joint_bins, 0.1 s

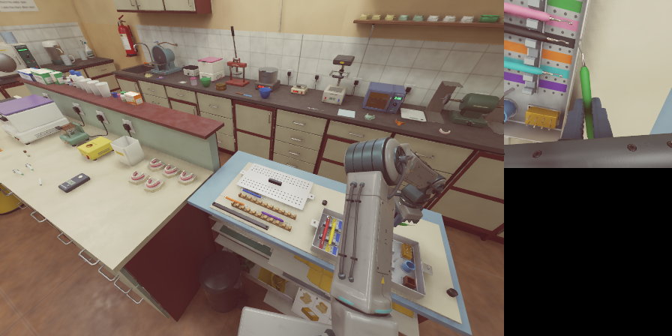R joints 1 53 -48 90 44 58 27, 545 -295 77, 0 0 -100, 100 0 0, 10. Torso joints 553. Base. Camera 8 165 724, 75 14 -64, 18 -98 0

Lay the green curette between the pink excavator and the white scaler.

124 119 133 141 122 119 105 0 128 128 128 128
